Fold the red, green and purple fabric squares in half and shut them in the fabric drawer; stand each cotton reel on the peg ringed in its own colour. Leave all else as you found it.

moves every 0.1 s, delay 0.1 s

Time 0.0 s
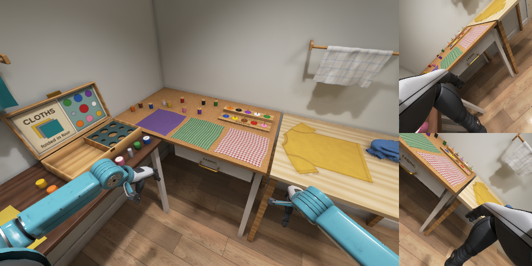C538 R578648332500600500547500588096t515488623i521606624m504606625e593589242 L449647351500600500453500412096t515512623i521394624m504394625e395595271 E528537

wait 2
L500502500
R500499500e502503500 L500504500e499503501
Re503505500 L500505500e499505501
Re504506501 L500507500e499506501
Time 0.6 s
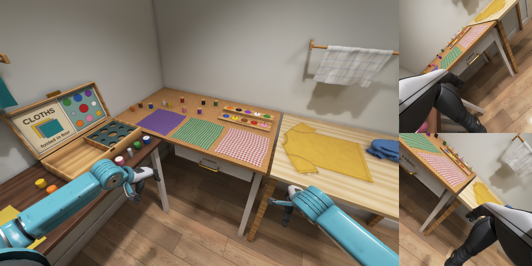C538 R577647331500600500547500588096t515488623i521606624m504606625e594589242 L449647351500600500453500412096t515512623i521394624m504394625e395594271 E528537

Re504506501 L500508500e499507501
Re505508501 L500510500e499509501
Re506509501 L500512500e499511501
Re506510502 L500514500e499512501
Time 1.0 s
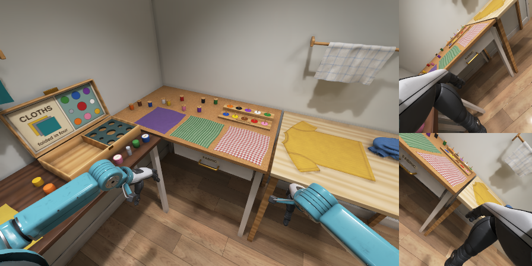C538 R577642330500600500547500588096t515488623i521606624m504606625e595588241 L449647349500600500453500412096t515512623i521394624m504394625e394594270 E528537

Re506511502 L500514500e499513501
R500499500e506512503 L500515500e500514501
Re507513503 L500517500e500516501
Re508514504 L500519500e499517501
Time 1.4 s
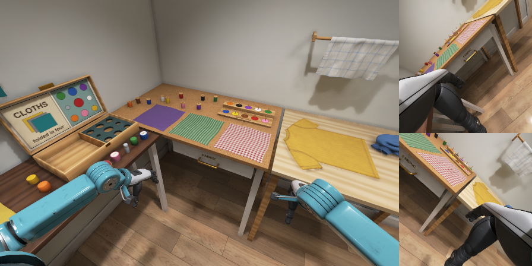C538 R576635328500600500547500588096t515488623i521606624m504606625e597587240 L448647348500600500453500412096t515512623i521394624m504394625e393593269 E528537

Re508515505 L500520500e499518501
Re507516505 L500520500e499518501
Re507516505 L500521500e500519501
Re507515506 L500522500e500519501
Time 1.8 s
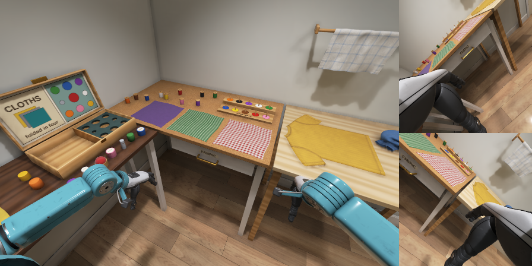C538 R574626326500600500547500588096t515488623i521606624m504606625e599584239 L446647345500600500453500412096t515512623i521394624m504394625e391592266 E528537

Re507515507 L500522500e500519501
Re506516507 L500522500e500519501
Re506516508 L500523500e501519501
Re506515508 L500524500e501519501
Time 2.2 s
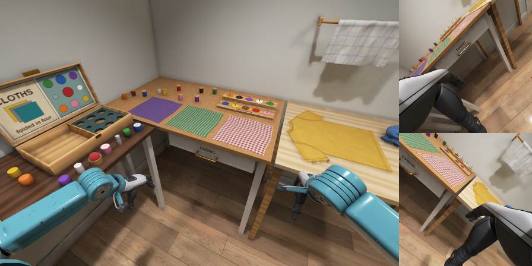C538 R573617322500600500547500588096t515488623i521606624m504606625e600582239 L445648342500600500453500412096t515512623i521394624m504394625e389591263 E528537

Re506515509 L500523500e501519501
Re506515509 L500522500e501519501
Re506515510 L500521500e500518501
Re505515510 L500521500e500518501
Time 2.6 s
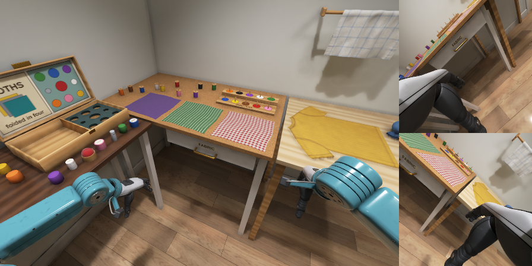C538 R571608319500600500547500588096t515488623i521606624m504606625e601579239 L443648338500600500453500412096t515512623i521394624m504394625e388590260 E528537

Re505515510 L500521500e500518501
Re505515511 L500521500e501518501
Re504515512 L500521500e501519501
Re504515512 L500520500e501518501
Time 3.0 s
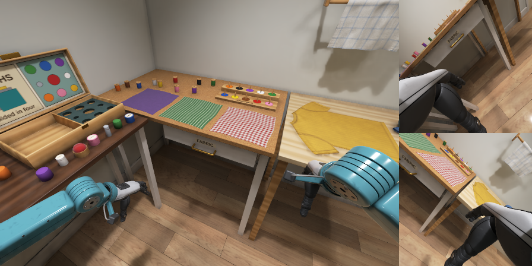C538 R569599315500600500547500588096t515488623i521606624m504606625e601577240 L441648334500600500453500412096t515512623i521394624m504394625e386588256 E528537

Re504514512 L500519500e500517501
Re504514513 L500518500e500517501
Re504514514 L500518500e500517501
Re503514514 L500516500e500516501
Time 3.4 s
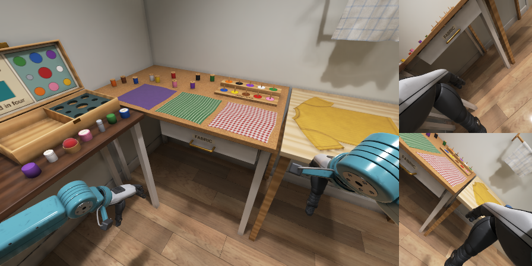C538 R567589311500600500547500588096t515488623i521606624m504606625e600573241 L438646330500600500453500412096t515512623i521394624m504394625e383586252 E528537

Re502511512 L500514500e500514500
R500501500e502509510 L500513500e501512500
Re502507508 L500512499e501510500
Re501507507 L500511500e501508500
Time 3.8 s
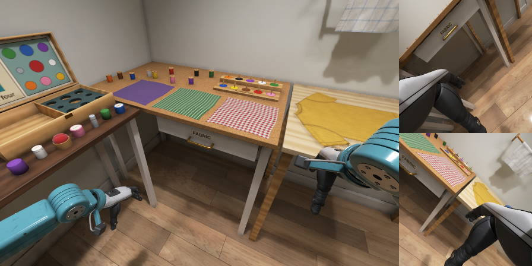C538 R565582307500600500547500588096t515488623i521606624m504606625e600571242 L437645327500600500453500412096t515512623i521394624m504394625e382584249 E528537

Re501505506 L500509500e501507500
L500507500e501506500
L500506500e501505500
R500501500
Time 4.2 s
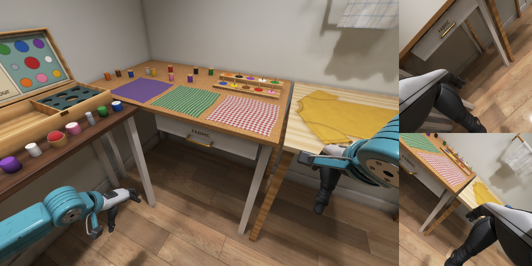C538 R564579306500600500547500588096t515488623i521606624m504606625e599569243 L436645325500600500453500412096t515512623i521394624m504394625e381584247 E528537

hold
R500501500
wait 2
L500501500
hold
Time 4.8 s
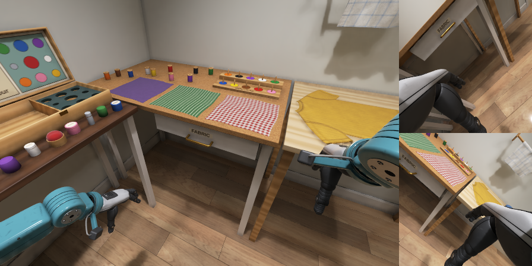C538 R564579306500600500547500588096t515488623i521606624m504606625e599569243 L436645325500600500453500412096t515512623i521394624m504394625e381584247 E528537

L503499503502500499500t500494501i500506501m500506500
L507496506504500498500t500489501i500511501m500512500
L513492511508500496500t500489501i500512501m500512500
L518489516511500494500t500488500i500512500m500512500
L521488518513500493500t500488500i500511500m500512500
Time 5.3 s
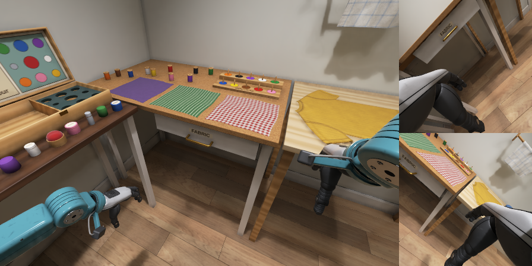C538 R564579306500600500547500588096t515488623i521606624m504606625e599569243 L440643329505600508454510412080t515501624i521406626m504406625e384588246 E528537

L522488519513500493500t500488500i500511500m500512500
L522488519513499493500t500488500i500511500m500512500
L522488519513499493500t500489500i500511500m500512500
L522488519514500493500t500490500i500507500m500510500
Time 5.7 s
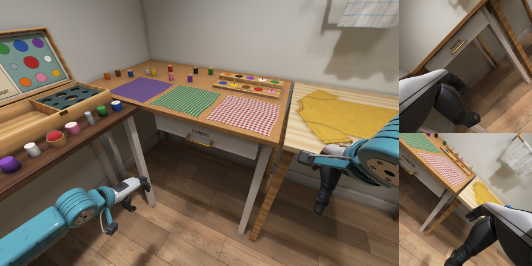C538 R564579306500600500547500588096t515488623i521606624m504606625e599569243 L450637338514595527456531415051t515487624i521421626m504420625e392596245 E528537

L522488519514500494500t500497500i500506500m500505500
L522488519513500493500t500498500m500503500
L522488519513500493500t500501500i500501500m500501500
L522488519514500493500t500495499i500504499m500503499
